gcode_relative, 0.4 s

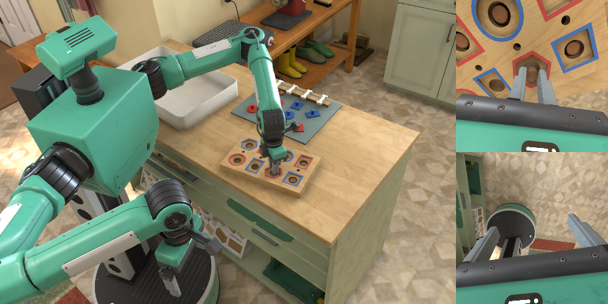R 523 -335 1133, 0 0 -100, 0 -100 0, 110. L 521 238 877, -1 0 -100, 69 -73 -1, 18. Base. Camera 850 -691 1882, -35 65 -68, 92 39 -10

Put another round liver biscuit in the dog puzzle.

T2 G91 G1 X-0.6 Y0.4 Z-12.5 A0.0 B0.0 C0.0 S17.3
